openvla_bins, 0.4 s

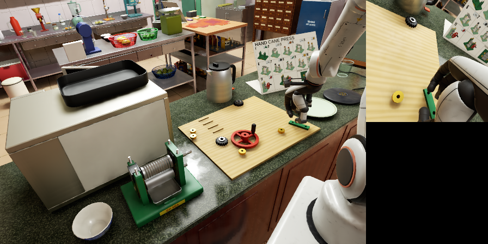R 478 -8 950, 14 91 39, 0 -40 92, 23, tips 23 35 155, 24 96 157, 9 62 106, -14 57 94, -30 56 85. Base. Camera 626, -9 -82 -56

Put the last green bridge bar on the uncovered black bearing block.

134 128 130 134 153 140 35 128 130 127 128 127 127 128 128 127 128 128 128 128 128 128 128 128 128
